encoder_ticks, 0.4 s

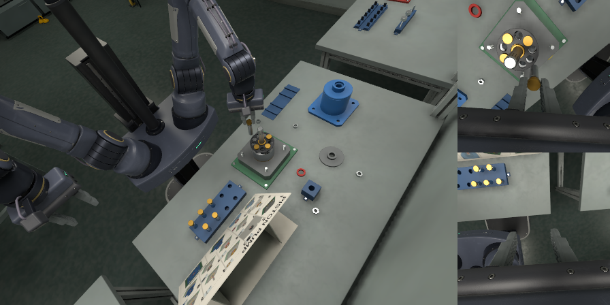R joints 2 -12 2 97 -20 95 -1, 301 -319 1203, 0 0 -100, 0 -100 0, 50. L joints -25 10 -16 116 -20 60 -30, 365 198 1031, 0 -1 -100, -76 -64 0, 19. Torso joints 538. Base. Camera 733 -143 1649, -46 27 -84, 74 65 -19
2066,1911,2071,3154,1825,3125,2033,50,1764,2158,1871,3364,1825,2729,1711,19,538,0,0,2048

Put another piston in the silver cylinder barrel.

2066,1910,2072,3154,1824,3125,2034,50,1800,2188,1855,3332,1829,2716,1660,9,538,0,0,2048
